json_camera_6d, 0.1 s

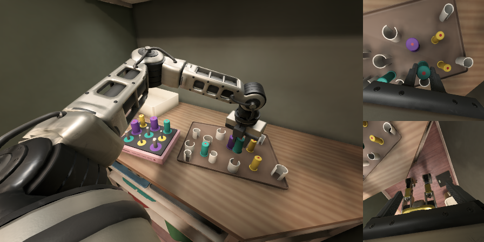R 283 125 111, 0 83 56, 72 39 -58, 110. L 228 80 471, 19 70 69, 69 40 -60, 30. Base. Head 44 34. Camera 436, 0 -83 -56
{"right": {"position": [0.283, 0.125, 0.111], "rotation": [0.696, -0.400, 0.596, 0.718, 0.388, -0.578], "gripper": 0.110}, "left": {"position": [0.228, 0.080, 0.471], "rotation": [0.695, -0.590, 0.410, 0.693, 0.401, -0.599], "gripper": 0.030}, "base": [0.000, 0.000, 0.000], "head": [0.770, 0.591]}

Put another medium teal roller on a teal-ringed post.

{"right": {"position": [0.283, 0.125, 0.111], "rotation": [0.697, -0.400, 0.596, 0.717, 0.388, -0.578], "gripper": 0.110}, "left": {"position": [0.187, 0.054, 0.467], "rotation": [0.696, -0.588, 0.411, 0.693, 0.401, -0.599], "gripper": 0.027}, "base": [0.000, 0.000, 0.000], "head": [0.770, 0.592]}
